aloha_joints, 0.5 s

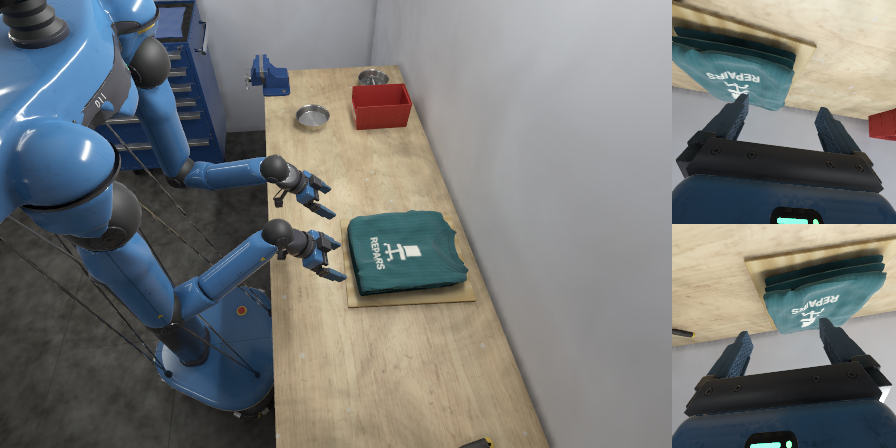R joints -24 -10 123 -16 -74 23, 487 -98 1072, 67 1 -74, -1 100 0, 94. L joints -21 -10 124 -15 -74 20, 488 116 1073, 67 0 -74, 0 100 0, 94. Torso joints 845. Base. Camera 383 -621 1991, 10 57 -81, 99 -14 3
[-0.370, -0.178, 2.163, -0.256, -1.297, 0.356, 1.00, -0.423, -0.169, 2.150, -0.283, -1.296, 0.397, 1.00, 0.845, 0.000, 0.000, 0.000]

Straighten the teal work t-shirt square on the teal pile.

done
